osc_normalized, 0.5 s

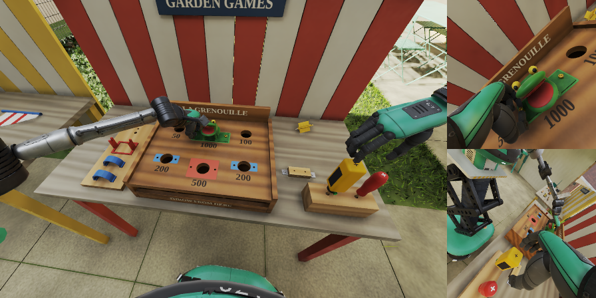R 405 -293 1022, 0 0 -100, -16 99 0, 64, tips 15 7 124, 21 86 125, 4 86 125, -12 88 122, -27 86 110. L 576 190 869, 8 0 -100, -99 14 -8, 1, tips 17 -34 106, 18 -57 108, 6 -44 71, -10 -41 63, -21 -40 57. Base. Head 8 45. Camera 117 11 1334, 64 10 -76, 14 -99 -1

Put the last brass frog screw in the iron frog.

[0.000, 0.000, 0.000, 0.000, 0.000, 0.000, -0.35, 0.000, 0.000, 0.000, 0.000, 0.000, 0.000, 0.000, 0.000, 0.000, 0.000, 0.000, 0.000, 0.000, 0.000, 0.000, 0.008, 0.006, -0.017, 0.000, 0.000, 0.000, 0.99, 0.000, 0.000, 0.000, 0.000, 0.000, 0.000, 0.000, 0.000, 0.000, 0.000, 0.000, 0.000, 0.000, 0.000, 0.000, 0.000, 0.000, 0.000, 0.000, 0.000]
